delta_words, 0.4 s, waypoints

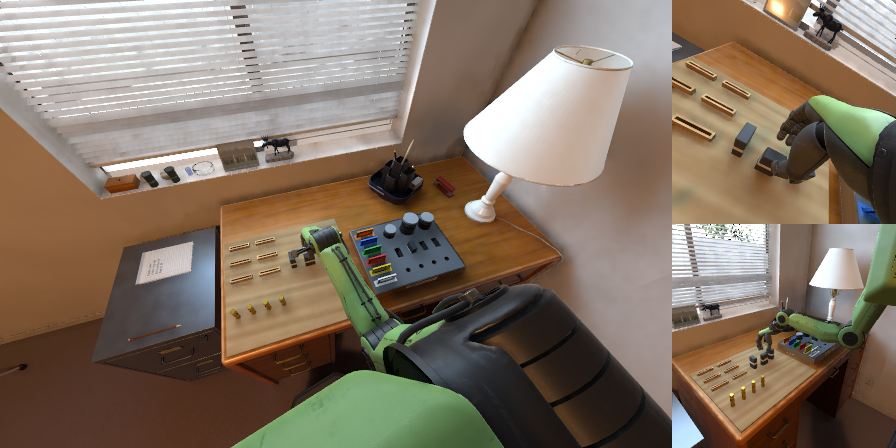R -97 716 442, -13 99 -3, -29 0 96, 32, tips 15 24 124, 24 70 125, 6 71 126, -10 41 66. Base. Head -28 52. Camera 812, 0 79 62, 100 0 0

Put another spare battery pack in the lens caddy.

R right 1 down 31 ccw 1 close 11t500506500i500494500m501493500r500500500 B500500500 E501500
